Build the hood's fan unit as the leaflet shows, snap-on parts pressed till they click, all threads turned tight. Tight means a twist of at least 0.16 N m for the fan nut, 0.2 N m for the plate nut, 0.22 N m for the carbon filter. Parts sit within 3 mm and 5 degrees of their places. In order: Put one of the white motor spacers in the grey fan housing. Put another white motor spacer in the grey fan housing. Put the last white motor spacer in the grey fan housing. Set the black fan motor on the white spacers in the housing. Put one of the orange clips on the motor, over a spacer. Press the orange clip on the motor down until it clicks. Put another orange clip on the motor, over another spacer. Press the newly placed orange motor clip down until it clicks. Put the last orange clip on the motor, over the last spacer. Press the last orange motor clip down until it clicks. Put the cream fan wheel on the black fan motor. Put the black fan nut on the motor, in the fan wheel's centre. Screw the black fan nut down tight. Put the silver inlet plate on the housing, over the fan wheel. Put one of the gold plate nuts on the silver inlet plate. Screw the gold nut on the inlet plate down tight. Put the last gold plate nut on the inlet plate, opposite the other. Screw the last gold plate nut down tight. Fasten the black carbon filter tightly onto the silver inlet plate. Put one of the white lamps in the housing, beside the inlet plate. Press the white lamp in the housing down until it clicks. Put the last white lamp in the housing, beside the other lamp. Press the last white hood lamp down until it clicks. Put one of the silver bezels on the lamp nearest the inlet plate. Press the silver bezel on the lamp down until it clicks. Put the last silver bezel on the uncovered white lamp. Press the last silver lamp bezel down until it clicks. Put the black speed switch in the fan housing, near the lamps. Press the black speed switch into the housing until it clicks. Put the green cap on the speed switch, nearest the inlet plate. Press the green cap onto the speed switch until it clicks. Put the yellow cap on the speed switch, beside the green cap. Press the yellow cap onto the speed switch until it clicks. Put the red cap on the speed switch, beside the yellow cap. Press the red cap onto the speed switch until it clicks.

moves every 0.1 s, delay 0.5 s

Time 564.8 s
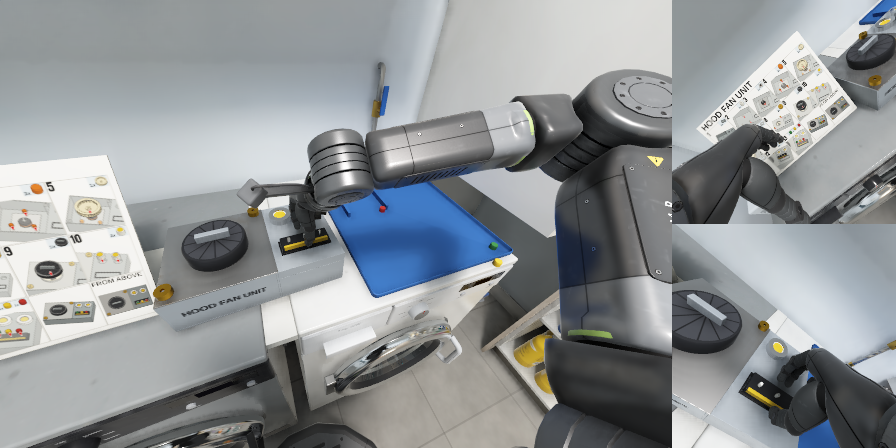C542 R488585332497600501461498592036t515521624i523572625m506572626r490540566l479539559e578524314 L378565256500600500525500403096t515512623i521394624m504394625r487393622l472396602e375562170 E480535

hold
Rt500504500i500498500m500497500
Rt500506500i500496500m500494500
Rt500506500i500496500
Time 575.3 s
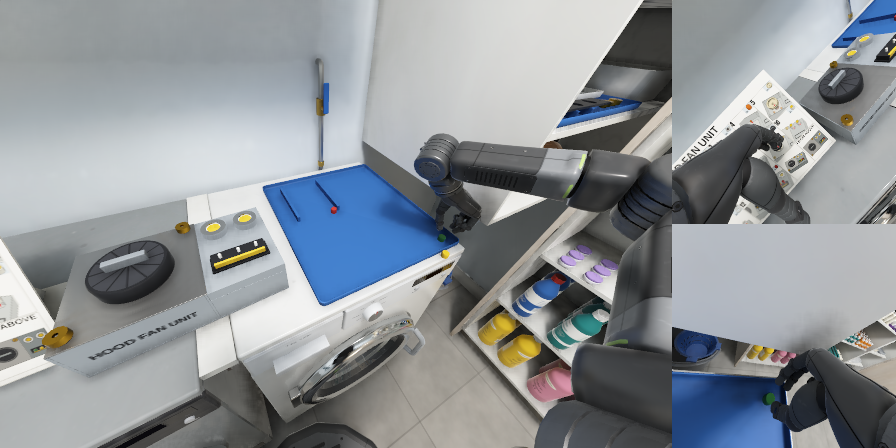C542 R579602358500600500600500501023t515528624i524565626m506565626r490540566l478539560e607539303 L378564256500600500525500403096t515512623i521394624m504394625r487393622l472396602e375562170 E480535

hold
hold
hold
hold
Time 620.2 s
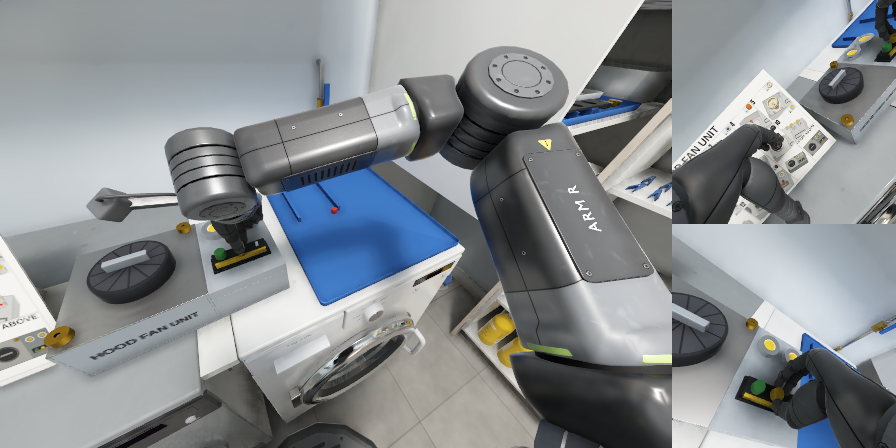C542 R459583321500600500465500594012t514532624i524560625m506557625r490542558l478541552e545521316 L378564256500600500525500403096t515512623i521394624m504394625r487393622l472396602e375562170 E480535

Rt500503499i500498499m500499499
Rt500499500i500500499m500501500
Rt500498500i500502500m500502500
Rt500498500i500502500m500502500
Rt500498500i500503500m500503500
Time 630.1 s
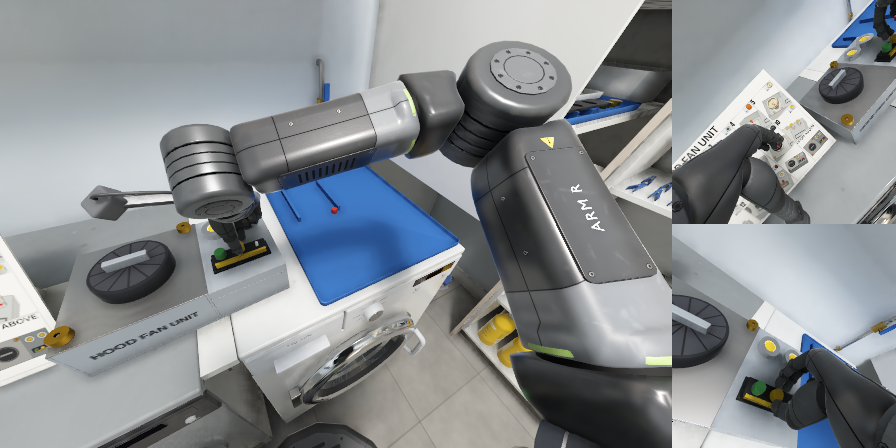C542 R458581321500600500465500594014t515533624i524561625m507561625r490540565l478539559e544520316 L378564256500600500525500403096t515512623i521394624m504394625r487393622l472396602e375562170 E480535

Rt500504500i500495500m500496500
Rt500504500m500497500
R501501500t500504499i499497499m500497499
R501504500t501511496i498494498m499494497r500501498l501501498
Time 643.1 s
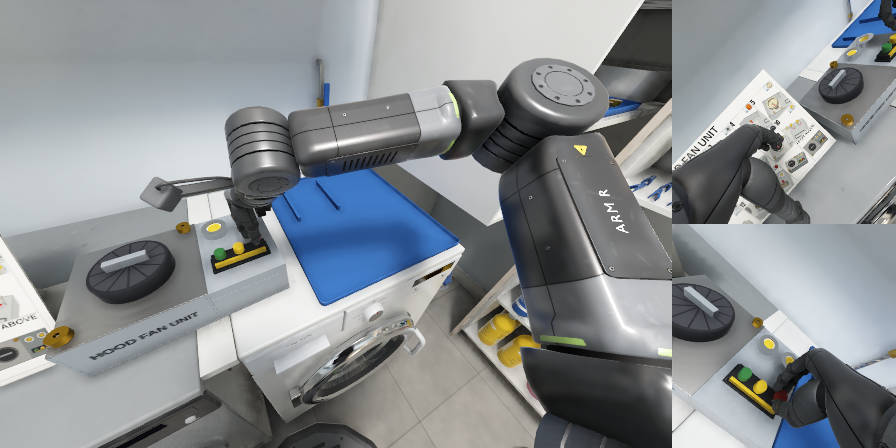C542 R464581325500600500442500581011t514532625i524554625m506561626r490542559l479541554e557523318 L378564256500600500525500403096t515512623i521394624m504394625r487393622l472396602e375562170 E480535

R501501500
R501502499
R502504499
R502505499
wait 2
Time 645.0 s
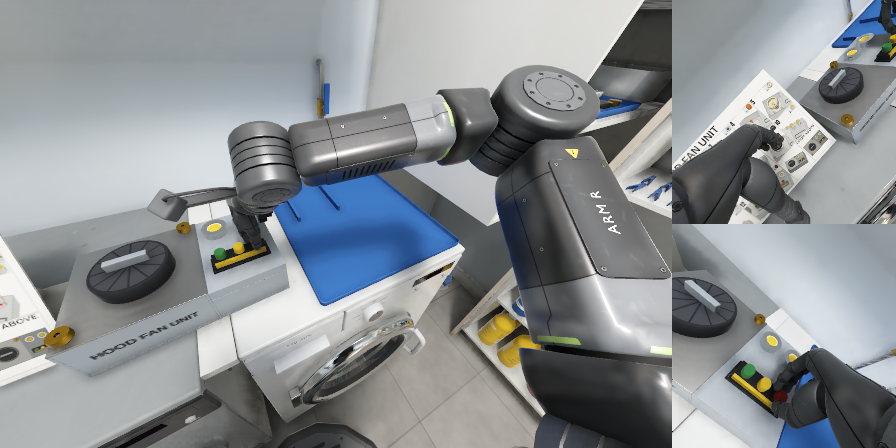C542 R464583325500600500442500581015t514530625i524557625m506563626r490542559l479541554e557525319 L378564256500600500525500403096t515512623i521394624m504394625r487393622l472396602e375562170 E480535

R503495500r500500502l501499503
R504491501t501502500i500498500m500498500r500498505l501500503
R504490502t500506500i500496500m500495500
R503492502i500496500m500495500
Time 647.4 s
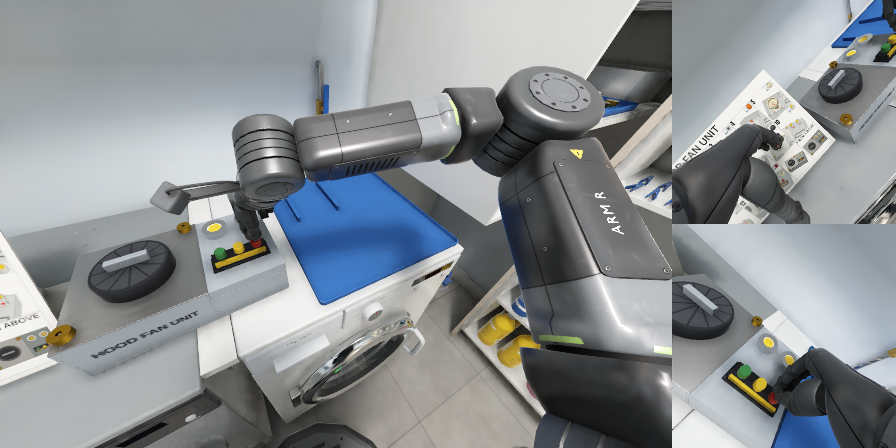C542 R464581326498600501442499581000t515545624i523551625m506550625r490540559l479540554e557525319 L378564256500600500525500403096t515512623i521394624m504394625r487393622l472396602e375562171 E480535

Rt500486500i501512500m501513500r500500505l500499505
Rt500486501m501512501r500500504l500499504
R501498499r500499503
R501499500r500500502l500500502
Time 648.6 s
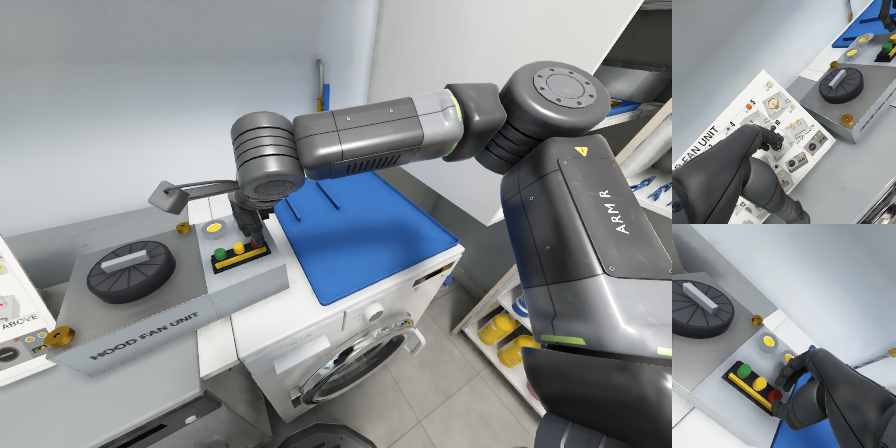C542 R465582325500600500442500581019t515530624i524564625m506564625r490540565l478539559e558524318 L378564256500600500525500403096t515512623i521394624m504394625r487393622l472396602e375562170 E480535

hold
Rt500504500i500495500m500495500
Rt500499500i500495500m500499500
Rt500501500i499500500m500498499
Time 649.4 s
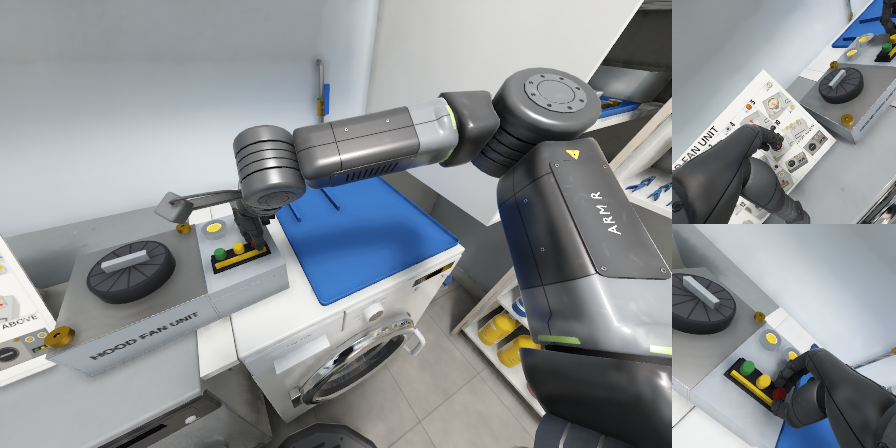C542 R465584325500600500442500581014t515531625i524560626m506560626r490540566l478539560e558525319 L378564256500600500525500403096t515512623i521394624m504394625r487393622l472396602e375562170 E480535

R501496501m500492497r500500497l501501497
Rt501513496r500500497
Rt501514496r500500497l500500498
Rt501517495i498493497r500500497l500500498
Rt502519494i498492497m500491496l500500498
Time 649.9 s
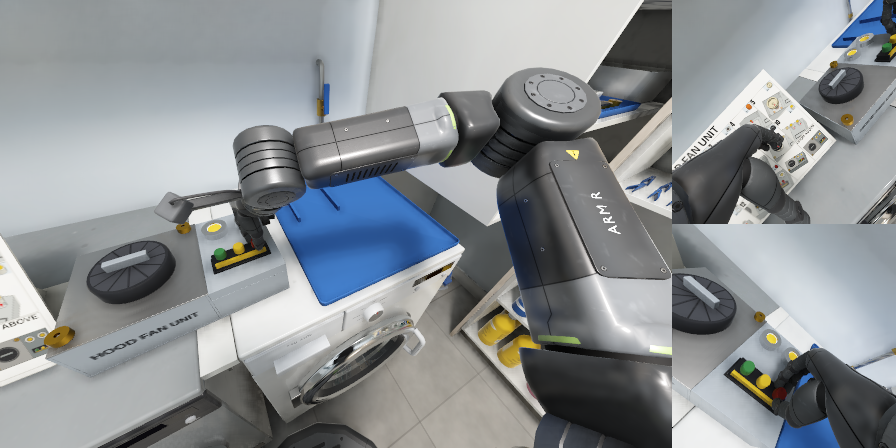C542 R465584325500600500442500581012t515533624i523559626m506559625r490540563l479539557e558525319 L378564256500600500525500403096t515512623i521394624m504394625r487393622l472396602e375562170 E480535

Rt502520493r500501498l500501498
Rt501515495i499494498m499493497
Rt500505499i500498499m499498499r500500501l500500501
R501498500t500499500i500501500m500501500
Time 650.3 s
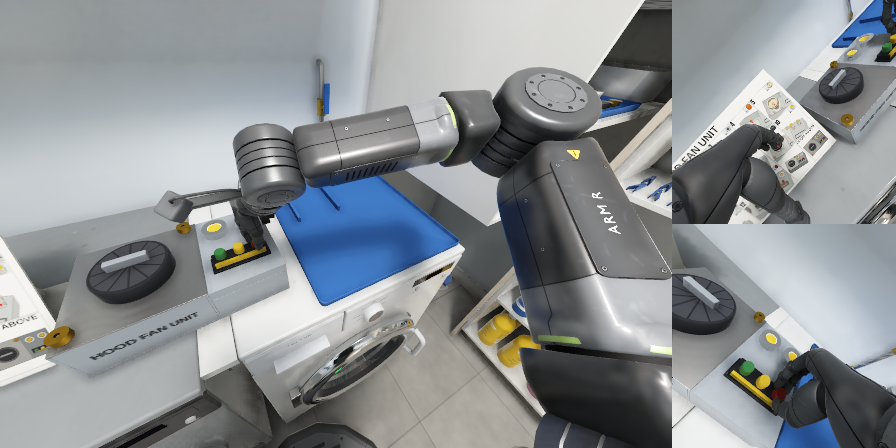C542 R465584325500600500442500581012t515532624i524559625m506559626r491540559l479540553e558525319 L378564256500600500525500403096t515512623i521394624m504394625r487393622l472396602e375562170 E480535

Rt500499500i500501500m500501500
Rt500499500i500502500m500502500
Rt500498500i500503500m500503500
Rt500496500i500505500m500506500r500500501l500499501
Rt500497499r500500503l500500502
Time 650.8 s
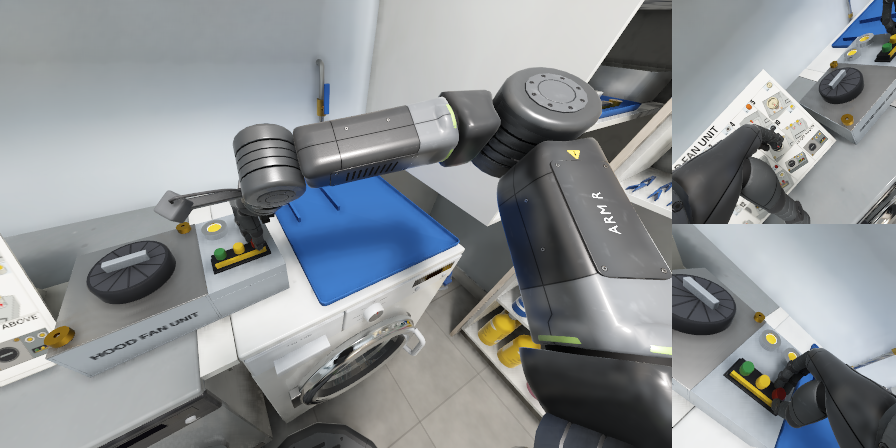C542 R465584325500600500442500581014t515531625i524559625m506559626r491540559l479540553e558525319 L378564256500600500525500403096t515512623i521394624m504394625r487393622l472396602e375562170 E480535

Rt500500499r500500504l500500502
Rt500501500r499500504l500500502
R502495499m500500499r499501503
R502488499r500500502l500500502
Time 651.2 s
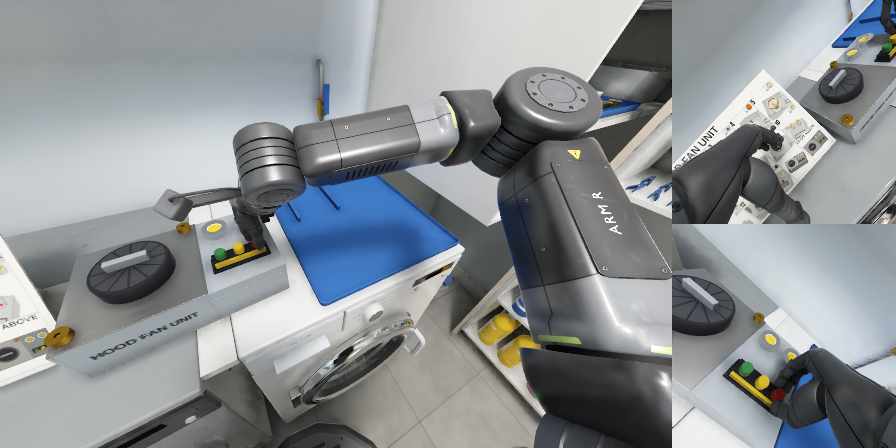C542 R465584325500600500442500581020t515528625i524563625m506563626r491540559l479540553e558525319 L378564256500600500525500403096t515512623i521394624m504394625r487393622l472396602e375562170 E480535

R502479500r500500502
R503473500l500500502
R508472501t500495500i500506500m500505501e507486492
R514476501t500489500i500511500m500511501l500500502e514489493
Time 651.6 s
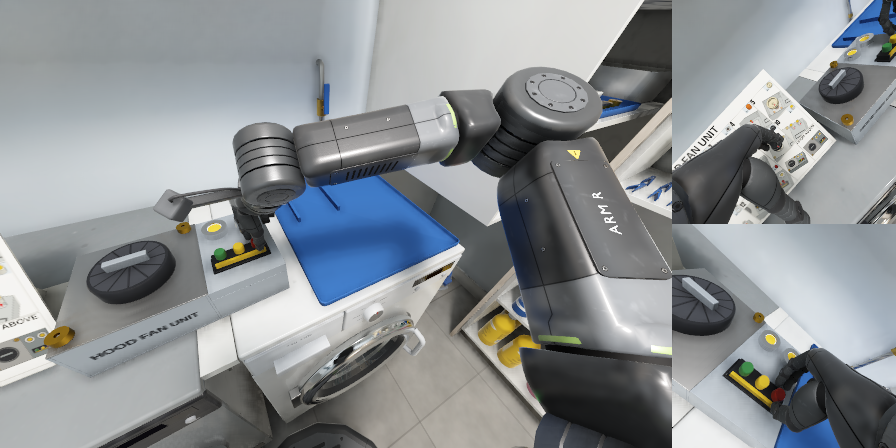C542 R465584325500600500442500581023t515528625i524565625m506566626r490540564l478539556e558525319 L378564256500600500525500403096t515512623i521394624m504394625r487393622l472396602e375562170 E480535

R524483502t500485500i500515500m500515500e523494494
R534488503t500483500i500517500m500517500l501500501
R542492505t500482500i500517500m500517500
R545493505t500482500i500517500m500517500
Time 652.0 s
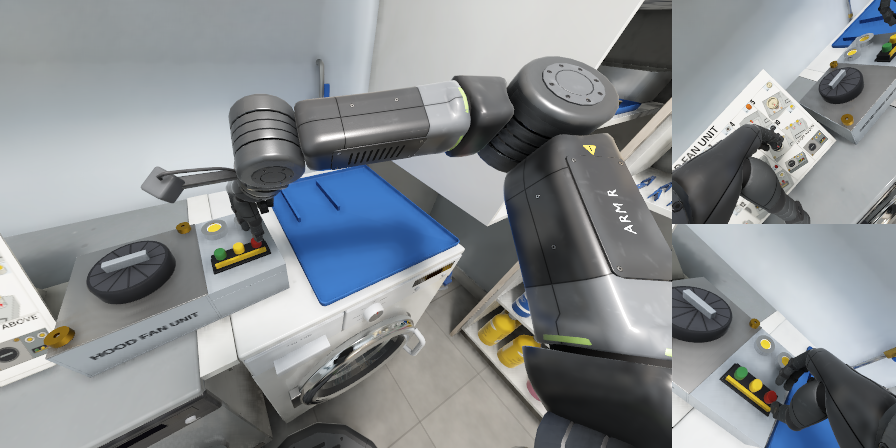C542 R466575325500600500442500581025t515527625i524567625m506567625r490540566l478539558e560521317 L378564256500600500525500403096t515512623i521394624m504394625r487393622l472396602e375562170 E480535

R546493505t500482498i500517499m500517499
R546492505t500487498i500512498m500513499e544508486
R547493505e543510484
R547493504500500499500m500503500e543511482
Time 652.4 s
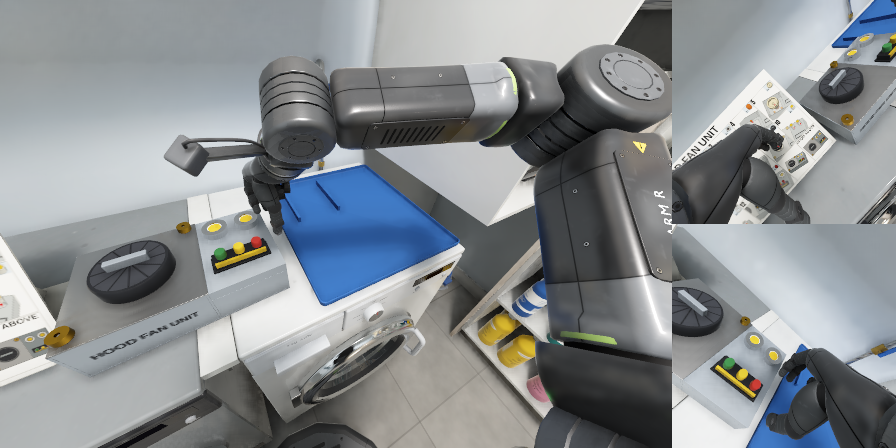C542 R480569327500600500442500581072t515504625i524591626m506590626r490540566l479539560e572521314 L378564256500600500525500403096t515512623i521394624m504394625r487393622l472396602e375562170 E480535

R546492505
R545493505
R538494504
R529495503
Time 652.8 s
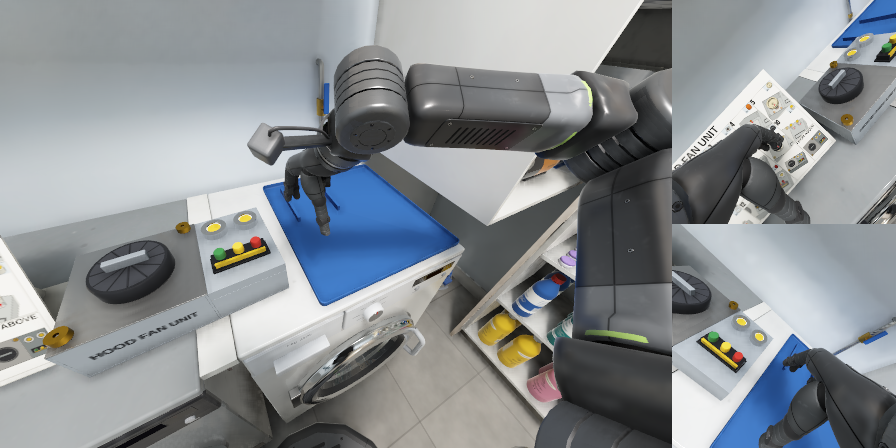C542 R495567328499600500442500581096t515488623i524603625m506605625r490540566l479539559e589524309 L378564256500600500525500403096t515512623i521394624m504394625r487393622l472396602e375562170 E480535

R518496502
hold
hold
R500500501
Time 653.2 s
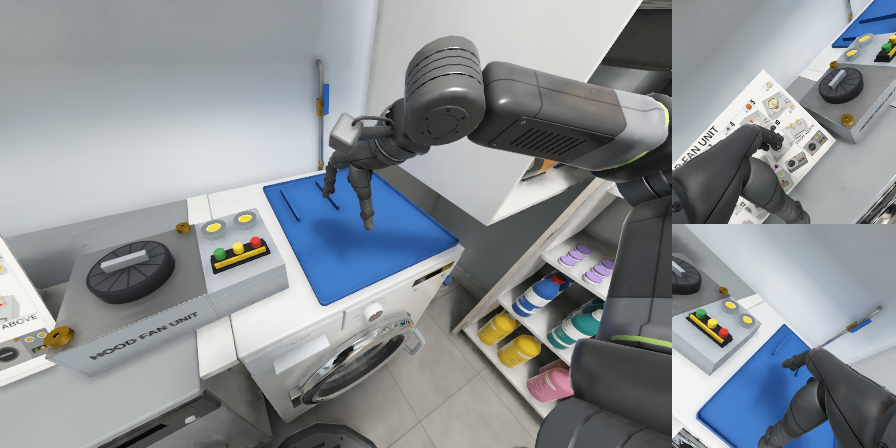C542 R513564330500600500442500581096t515488623i524601626m506606625r490540566l479539559e604531302 L378564256500600500525500403096t515512623i521394624m504394625r487393622l472396602e375562170 E480535

hold
hold
hold
hold
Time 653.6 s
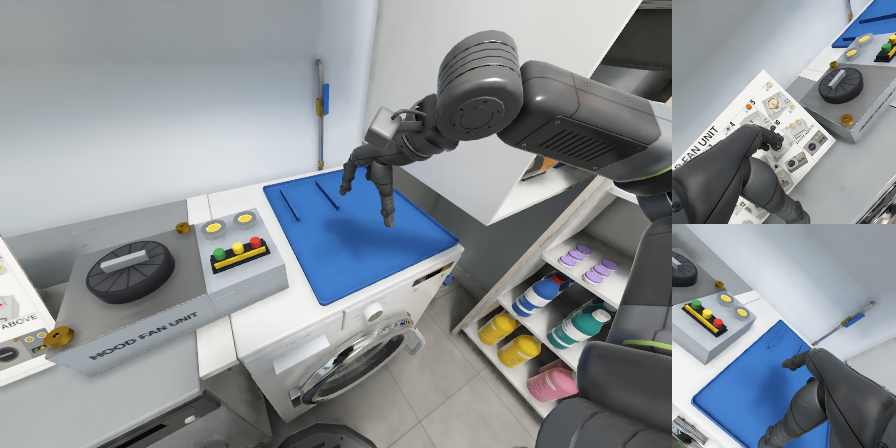C542 R516564330500600500442500581096t515488623i524601626m506606625r490540566l479540559e607533300 L378564256500600500525500403096t515512623i521394624m504394625r487393622l472396602e375562170 E480535

R500500500
hold
hold
hold
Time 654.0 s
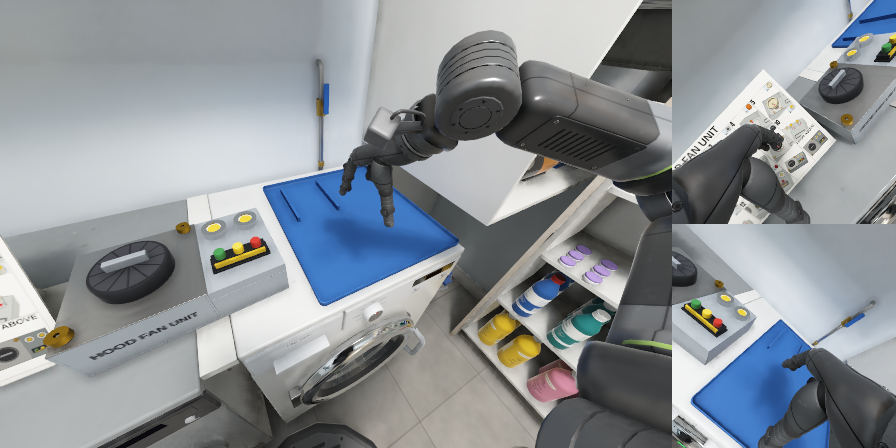C542 R516564330500600500442500581096t515488623i524601626m506606625r490540566l479540559e607533300 L378564256500600500525500403096t515512623i521394624m504394625r487393622l472396602e375562170 E480535

hold
hold
hold
hold
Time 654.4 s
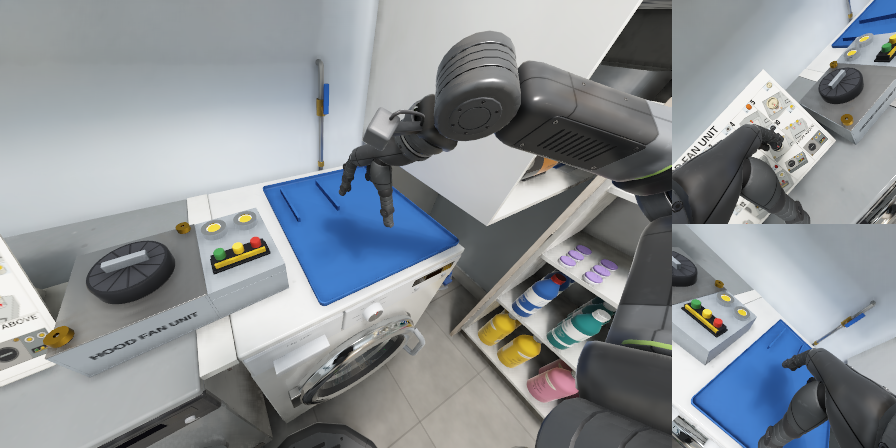C542 R516564330500600500442500581096t515488623i524601626m506606625r490540566l479539559e607533300 L378564256500600500525500403096t515512623i521394624m504394625r487393622l472396602e375562170 E480535

hold
hold
hold
hold
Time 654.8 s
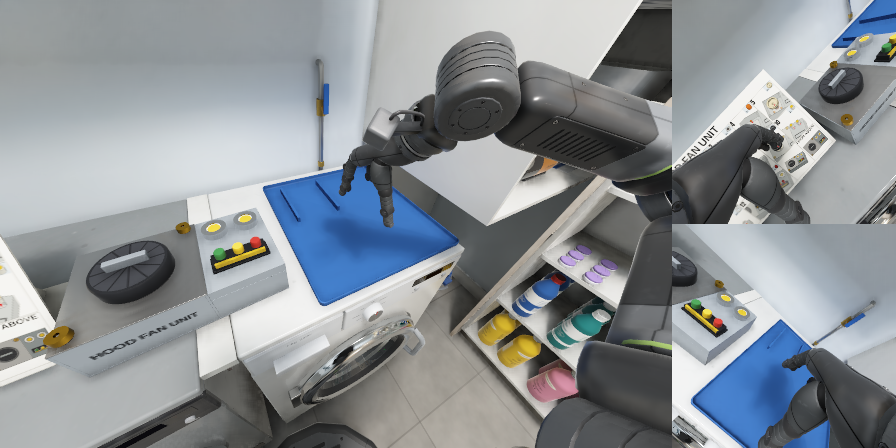C542 R516564330500600500442500581096t515488623i524601626m506606625r490540566l479540559e607533300 L378564256500600500525500403096t515512623i521394624m504394625r487393622l472396602e375562170 E480535

done
